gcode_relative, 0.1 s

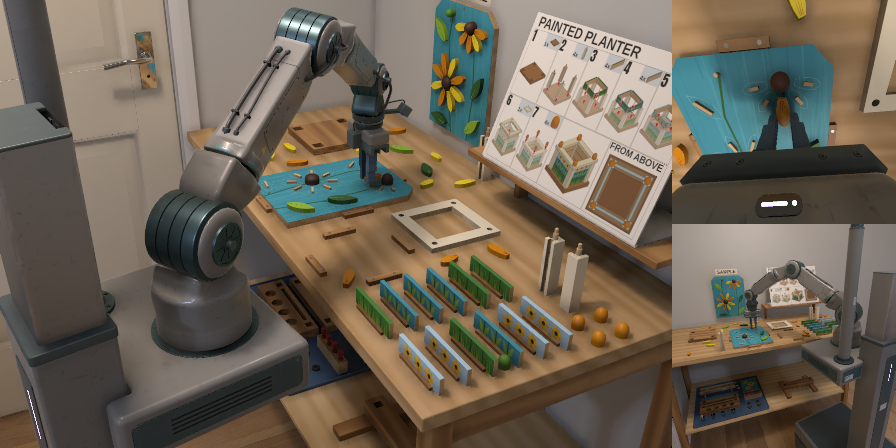R 615 315 46, 1 0 -100, -17 -99 -1, 18. Base. Camera -302 -877 739, 50 72 -48, 82 -57 -1

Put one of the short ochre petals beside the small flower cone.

G91 G1 X0.0 Y0.4 Z-3.1 A0.0 B0.0 C0.0 S0.0
